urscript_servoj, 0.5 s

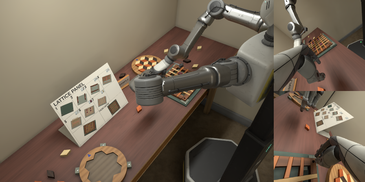R joints 96 14 -124 88 11 -11 95, 553 196 873, 9 2 -100, 26 97 4, 0, tips 17 44 134, 26 60 136, 6 58 135, -11 45 62. L joints 62 101 -92 131 124 -28 -64, 402 369 932, 2 -5 -100, -25 97 -5, 21, tips 14 -25 134, 17 -77 136, 7 -47 80, -11 -43 71. Torso joints 774. Base. Camera -310 999 1966, 57 -41 -71, -60 -80 -2
servoj([1.6692, 0.2359, -2.1670, 1.5404, 0.1851, -0.1996, 1.6566]) # right
rq_move(255) # right
set_thumb([0.017, 0.044, 0.134]) # right
set_index([0.026, 0.060, 0.136]) # right
set_middle([0.006, 0.058, 0.135]) # right
set_ring([-0.011, 0.045, 0.062]) # right
servoj([1.0849, 1.7708, -1.5998, 2.2848, 2.1565, -0.4955, -1.1193]) # left
rq_move(204) # left
set_thumb([0.014, -0.025, 0.134]) # left
set_index([0.017, -0.077, 0.136]) # left
set_middle([0.007, -0.047, 0.080]) # left
set_ring([-0.011, -0.043, 0.071]) # left
set_torso([0.774])
set_base([0.000, 0.000, 0.0000])

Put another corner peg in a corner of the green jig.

servoj([1.6529, 0.2350, -2.1628, 1.5334, 0.1775, -0.2040, 1.6503]) # right
set_thumb([0.018, 0.050, 0.132]) # right
set_index([0.025, 0.056, 0.134]) # right
set_middle([0.006, 0.056, 0.134]) # right
set_ring([-0.011, 0.045, 0.063]) # right
servoj([1.0856, 1.7708, -1.5999, 2.2843, 2.1545, -0.4913, -1.1104]) # left
